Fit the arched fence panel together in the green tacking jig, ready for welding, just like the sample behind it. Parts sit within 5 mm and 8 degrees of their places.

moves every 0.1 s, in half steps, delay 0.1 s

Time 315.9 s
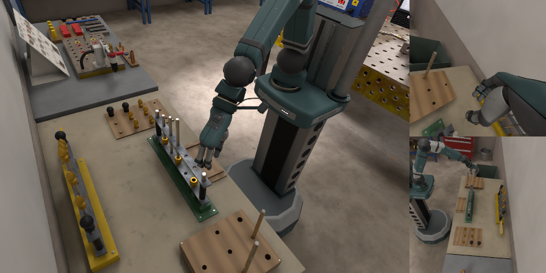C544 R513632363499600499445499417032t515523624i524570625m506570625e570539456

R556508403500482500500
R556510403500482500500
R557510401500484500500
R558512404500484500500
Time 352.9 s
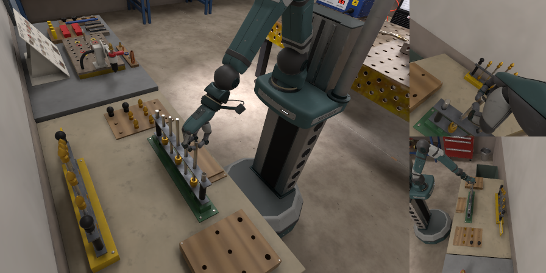C544 R499648393503598480414492449001t519534606i520556608m506545563e566538464

R500528500
R500530500499500502500
R500526500
R500518500
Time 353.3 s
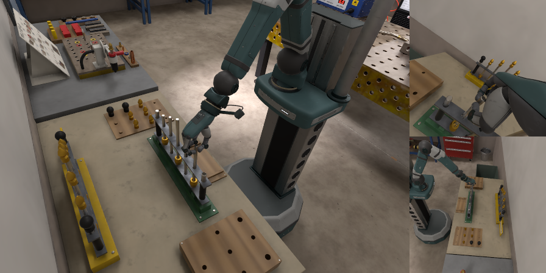C544 R499654392502598480414492449001t519534606i520556608m506545563e563540461

R500508500
hold
hold
R498504499503500499500
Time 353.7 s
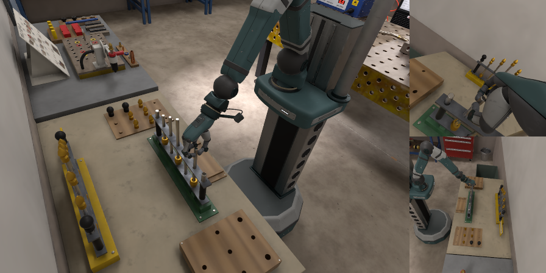C544 R499656392502598480415492449001t519534606i520556608m506545563e562540460

R496510498504498497500
R497520496
R499528497501500498500
R500534500501500498500
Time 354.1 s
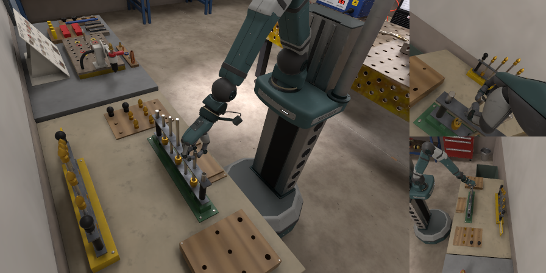C544 R499661392504598482415494448001t519534606i520556608m506545563e560542457

R499532502
R499524502
R500514500
hold
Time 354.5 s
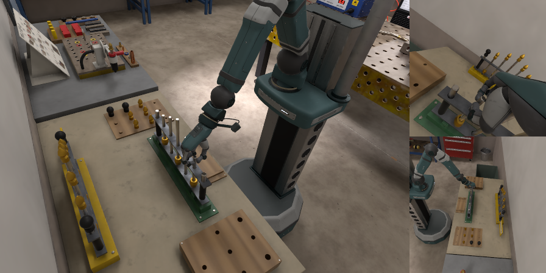C544 R499665392504598482415494448001t519534606i520556608m506545563e557544455

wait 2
Rt500505498i501495497
Rt500502499i500498499
Rt500499500i500501500
R500502500t500496501i499504500
Rt500494501i500506500
Rt498489500i498513500m500499505
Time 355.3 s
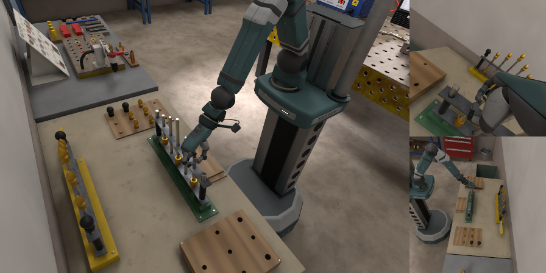C544 R499665392504598482415494448006t519531607i519559608m506545563e556544455

Rt498494499i498510500
Rm500499510
Rt499501500
R500492500m500500506
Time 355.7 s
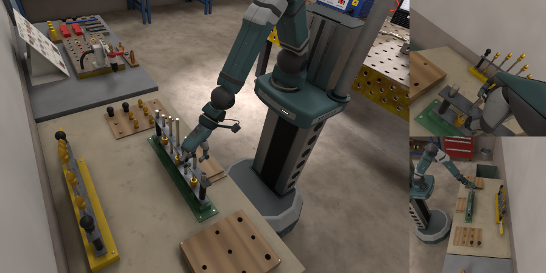C544 R499665392504598482415494448016t517525606i517569608m506543572e557544455

R500484500m500501507
R500472500m500501506
R499464502
R499460502m500501500
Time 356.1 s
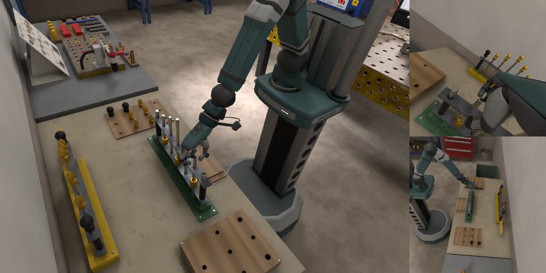C544 R499660392504598482415494448016t517525606i517569608m506544579e559542457

R500462500m500500497
R500468500m500499496
R500474500502498501500m500499497
R500468500505494503500
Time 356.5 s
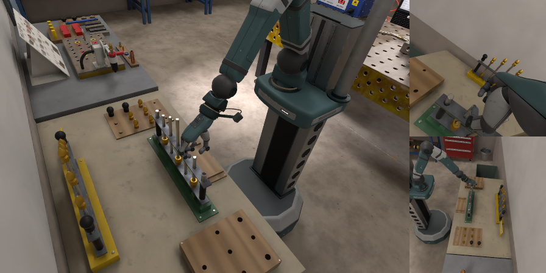C544 R499654392504598482415494448016t517525606i517569608m506544575e563539461

R499452497510488503500
R500430496516480504500
R502414496521474507500
R501420498519476506500
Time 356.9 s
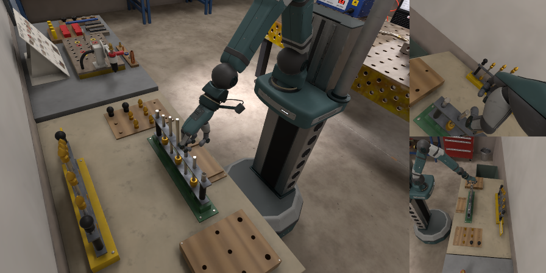C544 R499642392502600492421497439016t517525606i517569608m506543575e569536466

R501442498513482505500
R499470497
hold
hold
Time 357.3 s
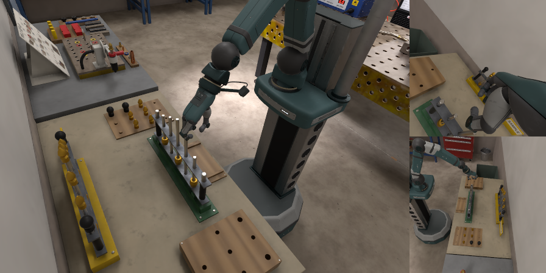C544 R499632392500600500428500430016t517525606i517569608m506543575e571535468

hold
hold
hold
R500502500
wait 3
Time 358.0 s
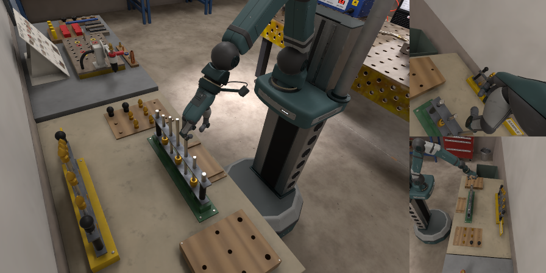C544 R499632392500600500428500430016t517525607i517569608m506543575e571535468

Rt500499501i500501502
Rt501494508i499508510m499501511
Rt501482517i501522517m498510532
Rt500471516i503531514m499539547
Rt500470508i506525506m501560538
Rt498480501i506512501m502546520
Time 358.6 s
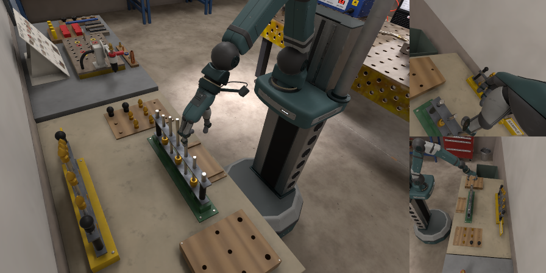C544 R499632392500600500428500430074t517498624i520600625m505576622e571535468

Rt498491499i504506499m502527502
Rt498496499m501512499
hold
hold
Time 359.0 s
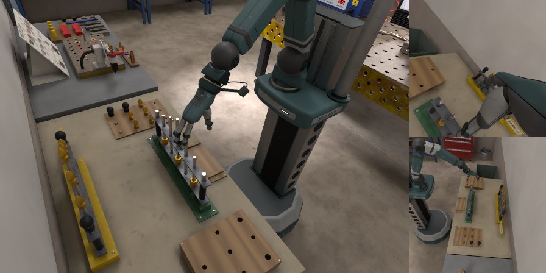C544 R499632392500600500428500430096t515489623i524606624m507605625e571535468

Rt500499500
hold
hold
R489496519500504500500t500507501i500497501m500495500
R477494542500510500500t500512501i500488501m500487500
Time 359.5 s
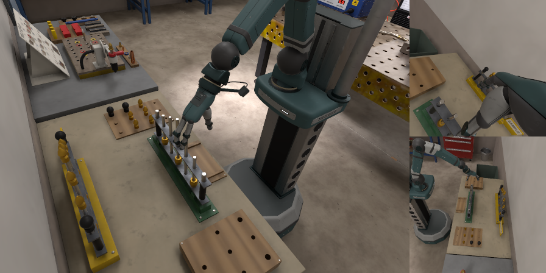C544 R498632393500600500427500431096t515489623i524606624m507606625e571535469

R464494569500516500500t500513501m500487500
R452500588500520500500t500513500i500488500m500487500
R446512598501524498500t500513500i500489499m500487500
R443520603501526498500t500513500i500488500m500488500
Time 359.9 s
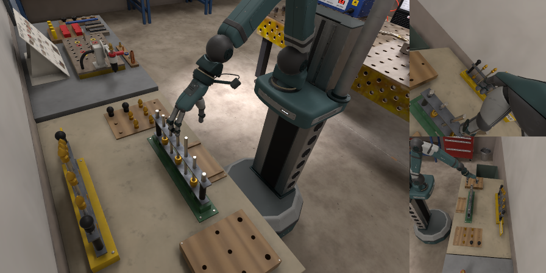C544 R491632407500600500420500440073t515504624i523592625m507591625e572534473

R442526605502526501500t500513500i500488500m500488500
R442528605502526501500t500505500i500494500m500495500
R442530605502526501500t500503500i500495500m500495500
R444532606502526501500t500502500i500496500m500497500
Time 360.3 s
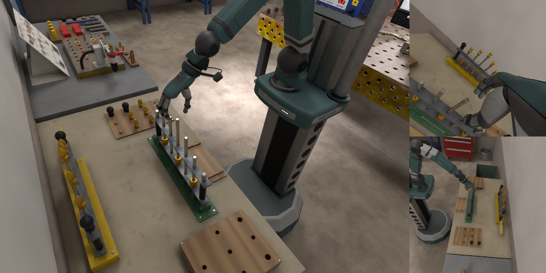C544 R479637428501600500410500457048t515516624i523579625m507579625e568534476

R444536606502526501500t500506500m500497500
R444536606502524501500t500502500
R443540603502524501500t500507499i500496500m500496500
R446542602502524501500t500499500i501500500m500499500
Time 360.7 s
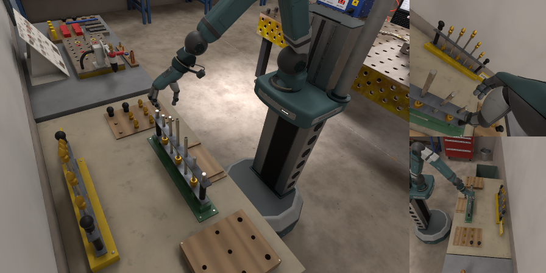C544 R468644448501600500404501474041t515519624i523576625m507576625e560537479

R447546601501522503500
R448552599501522503500m500502500
R450560595500520500500
R452566590500518500500
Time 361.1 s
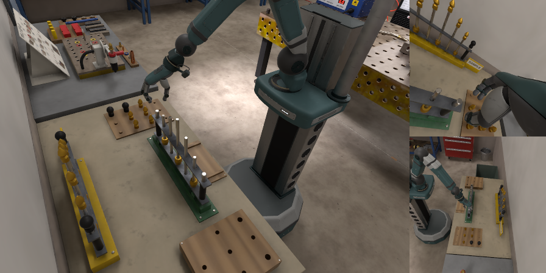C544 R458655468500600500401500490041t515519624i524576625m507575625e548542482

R458576584502516501500
R463584575501514503500
R468594562501512503500
R476600548500510500500
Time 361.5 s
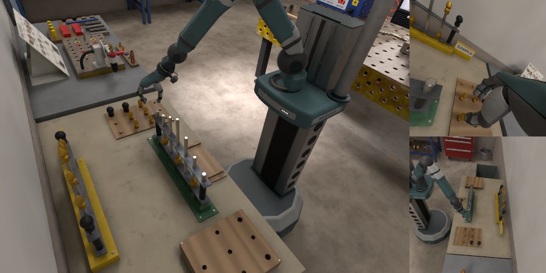C544 R449671484500600500400500501042t515519624i524576625m507576625e533553487

R484586532500506500500
R492564518
R497534510
hold
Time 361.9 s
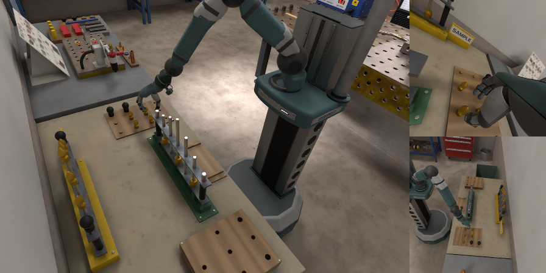C544 R447687490501600500400501505042t515519624i524576625m507576625e524562490

hold
hold
R500514500t500505500i499495500m500496500
R500528500
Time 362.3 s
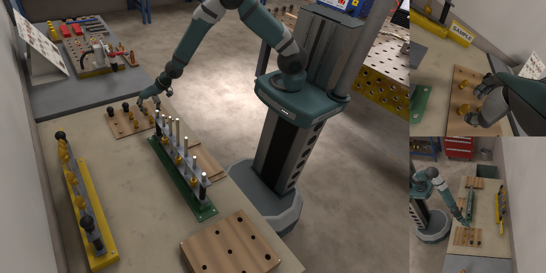C544 R446688490500600500400500505041t515519624i524575625m507575625e524562490

R500542500t500505500i500495500m500496500
R500548500t500504500i500495500m500496500
R500544500t500504500i500495500m500496500
R501534498t500504500i500495500m500496500
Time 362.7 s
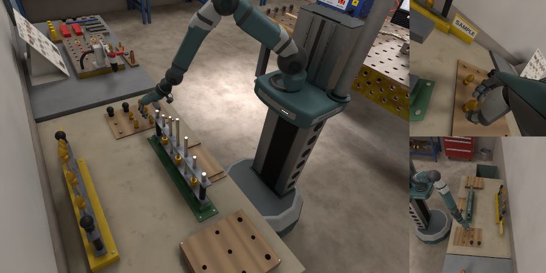C544 R446699490501600500400501505027t515526624i524567625m507569625e519569490

R501518498t500504500i500495500m500496500
R500506500t500504500i500495500m500496500
Rt500504500i500495500m500496500
Rt500504500i500495500m500496500
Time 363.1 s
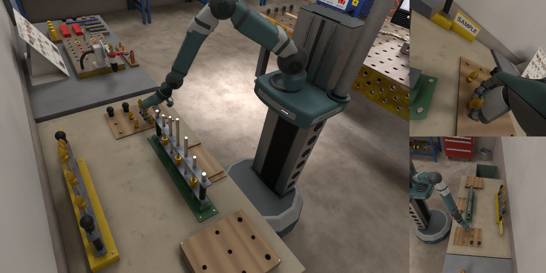C544 R446700490500600500400500505019t516530624i524562625m507565625e518571490

Rt499504500i500495500m500496500
Rt499505500i500500499m500495500
Rt499500500i500501500
Rm500495500
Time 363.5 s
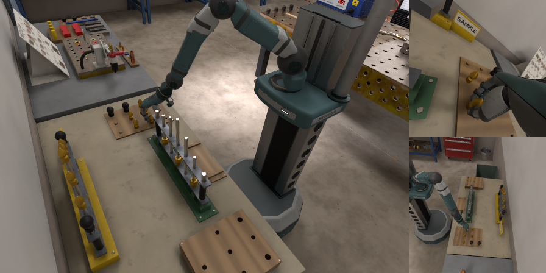C544 R446700490500600500400500505015t515531625i524561626m507560626e518570490

Rt501505499i500497500m500499500
Rt501510498i499495499m500498499
hold
R500496500t501507498
R501478498502496505500m499497498
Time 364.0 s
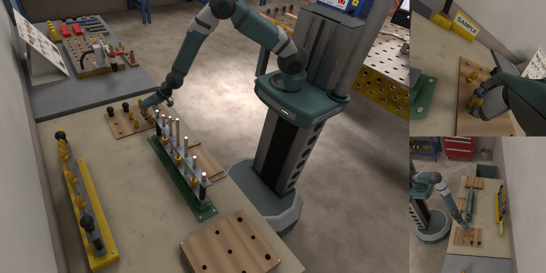C544 R446699490500600500400500505011t515534625i524560626m507560626e518570490

R502454496504494509500
R508422490505494507500t500506498
R509400484503494504500t500507498
R515394474502494501500i499496499
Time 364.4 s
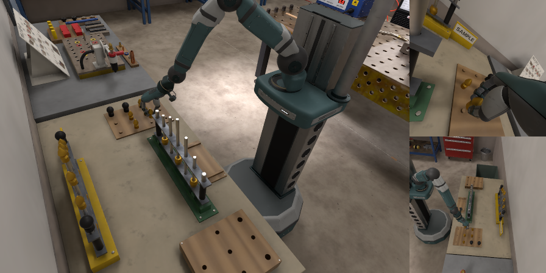C544 R447685488495600503400495500011t515534624i524560626m506560625e526560489

R520396463500492500500t500508498i499495499m500496499
R528404454500490500500i499495498m500496498
R533410445500490500500
R540418435498488499500
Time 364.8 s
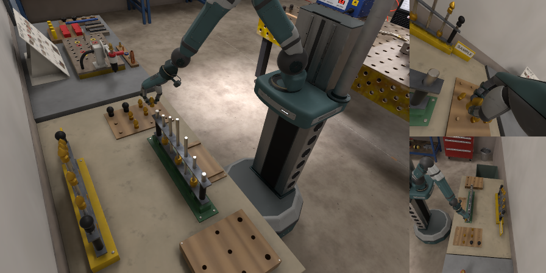C544 R454662478494600502400494493011t514534624i523559625m506560625e541546485

R548426430499486497500
R553434424501482498500
R560440421500482500500
R565448419498482499500
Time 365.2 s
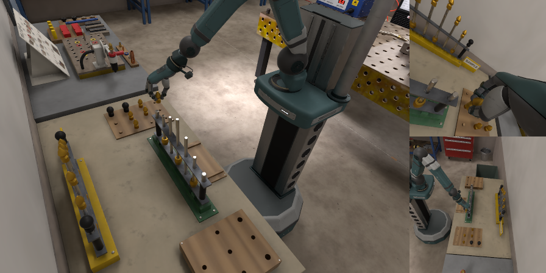C544 R464650464494600502402494482010t514534624i523559625m506560625e557538481

R570454420499480497500
R572460419501478498500
R575464418500478500500
R574468415498476499500
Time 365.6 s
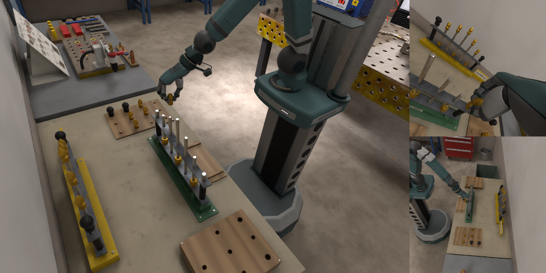C544 R478641449494600501406494467010t514534624i523559625m506560625e572533481

R573470413499474497500
R566472406499474497500
R558476399498472499500
R546480393498472499500
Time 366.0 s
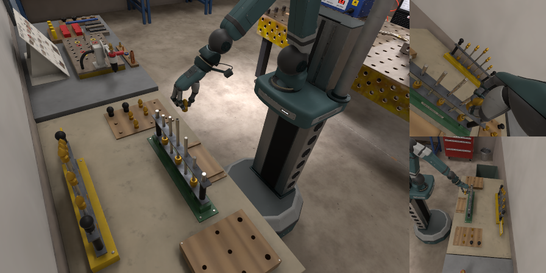C544 R492635430494600500414495450010t514534624i523559625m506560625e580532481

R536486390499474497500
R524496386499476497500
R518508384498476499500
R513528393498480499500
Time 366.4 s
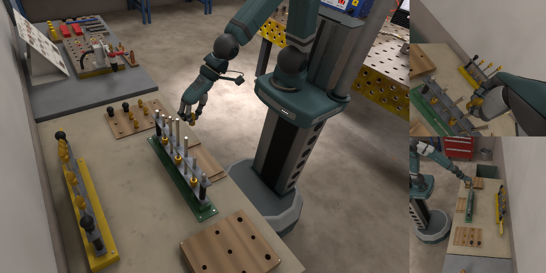C544 R497634408495600499424496435010t514534624i523559625m506560625e576533475

R513544407498484499500
R510550432497488501500
R510546457497492501500
R507528479
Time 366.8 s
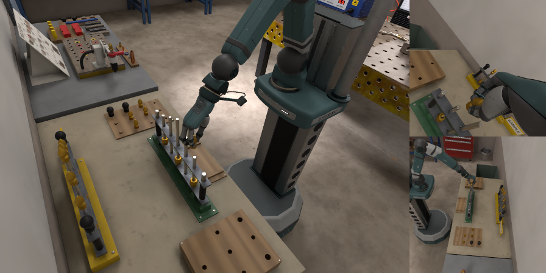C544 R498644394495600499430495429010t514534624i523559625m506560625e568537465

hold
hold
hold
R500504500
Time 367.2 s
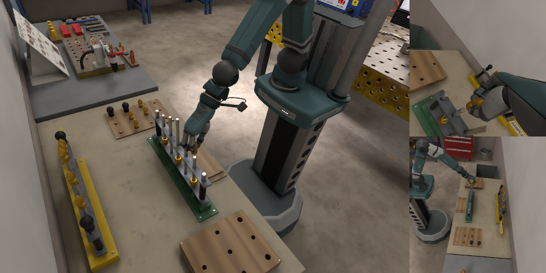C544 R499645393495600498430495428010t514534624i523559625m506560625e567537464

R500510500
R503516499
R503518499
R503516499
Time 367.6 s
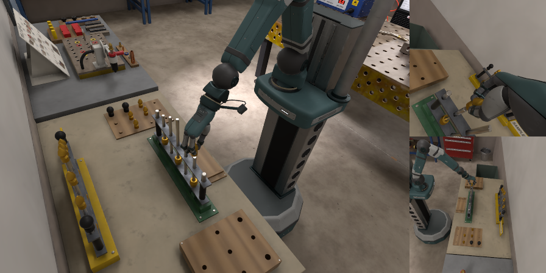C544 R499649393495600498430495428010t514534624i523559625m506560625e566538463

R502512501
R502512501i500497500m500495498
R500512500
R500514500
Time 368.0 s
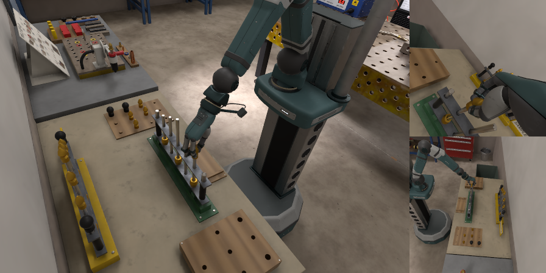C544 R499651393495600498430495428010t514534624i524559626m506560625e565539462

R500514500
R500514500
R500512500
R500508500
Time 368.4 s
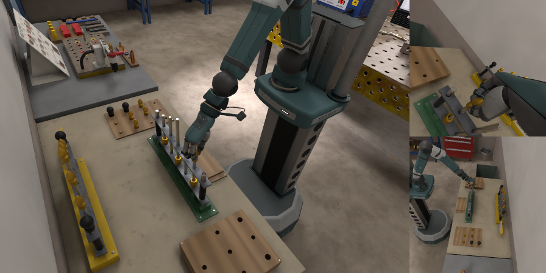C544 R499654393495600498430495428010t514534624i524559626m506560625e563540460

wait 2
Rt501506498m500496498
Rt500502500i500499500m500499500
Rt500499500i500501500m500501500
Rt500497500i500503500m500503500
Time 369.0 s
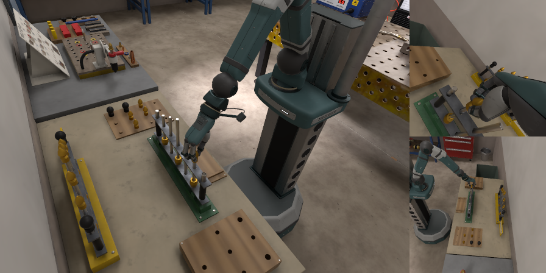C544 R499654393495600498430495428011t514533625i524559626m506560625e563540460

Rt500495500i500505500m500506500
Rt501484500i501517500m500515500
Rt501486500i500515500m500513500
Rt501490500m500508500
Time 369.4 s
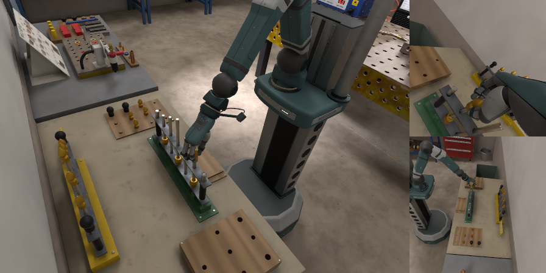C544 R499654393495600498430495428031t515524625i525569626m506571625e563540460

Ri499503499
hold
hold
Rt500501500
R499496502
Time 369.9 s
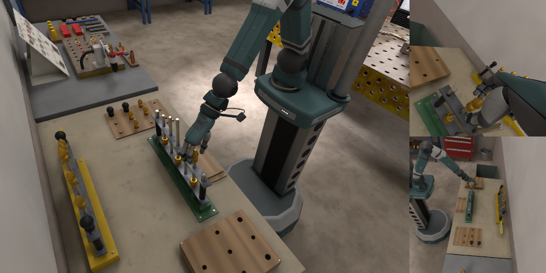C544 R499654393495600498430495428042t515518625i524575625m506575625e563540460

R497476505
R495452509501502498500
R487428523501506498500
R477414538500510500500
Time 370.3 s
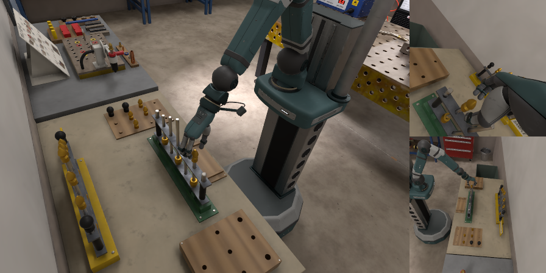C544 R497643396495600498428496430042t515519625i524575625m506575625e567537465

R465422559500514500500
R457442577501520498500
R448468590501524498500
R443490599501526498500
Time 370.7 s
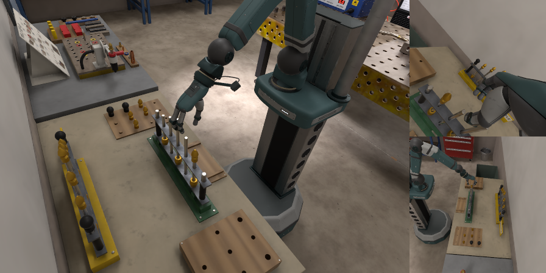C544 R489632412496600499419496442042t515519625i524575625m506575625e573533474

R441510602501526498500
R440522604501526498500
R441532602501526498500
R443538603500526500500
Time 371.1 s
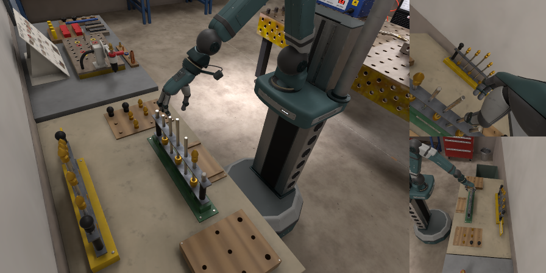C544 R479636430497600500410497457042t515519625i524575625m506575625e570534477

R443544603502526501500
R443546603502524501500
R445550600501524498500
R445552600501524498500
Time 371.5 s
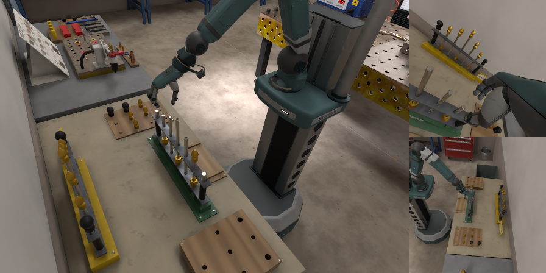C544 R468645450498600500404498474042t515519625i524575625m506575625e561537479

R445552600500524500500
R448554599500522500500
R449556597500522500500
R449558597500520500500
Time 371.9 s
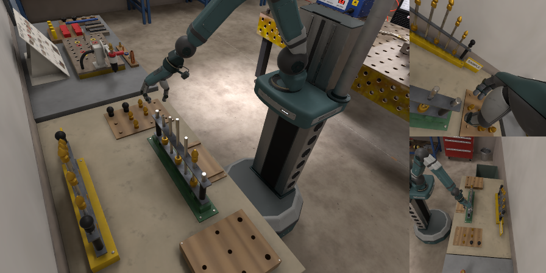C544 R457656469499600500400499490042t515519625i524575625m506575625e548542482

R449558597502520501500
R450560595502518501500
R451564592500518500500
R453570588500518500500
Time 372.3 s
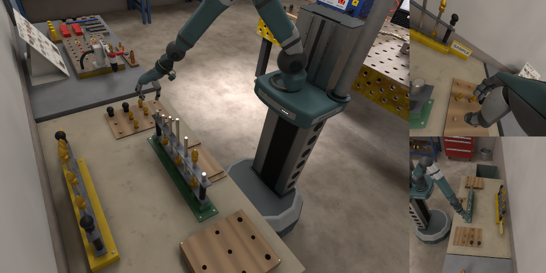C544 R446668488500600500400500504042t515519625i524575625m506575625e535551489

R457578581500516500500
R462580573500512500500
R472572555502508501500
R482556536501506503500
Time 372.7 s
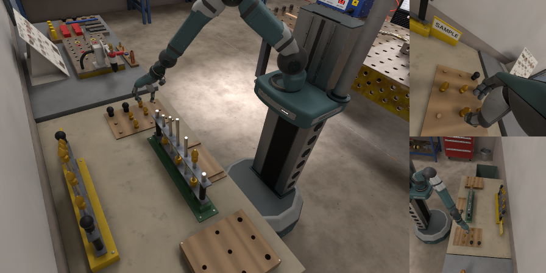C544 R438685503501600500401501513042t515519625i524575625m506575625e524563495

R492532518
hold
R501502503500500500500
hold
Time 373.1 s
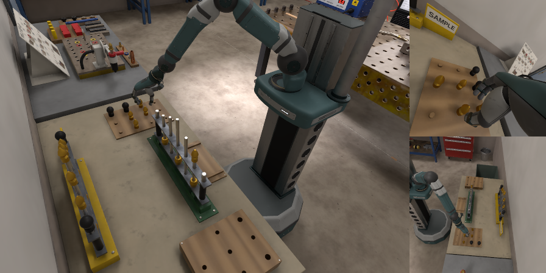C544 R437688505500600500401500515042t515519625i524575625m506575625e521567496

hold
R500512500t500505500i500496500m500495500
R500526500
R500542500t500505500i500496500m500495500
R500550500t500505500i500496500m500495500
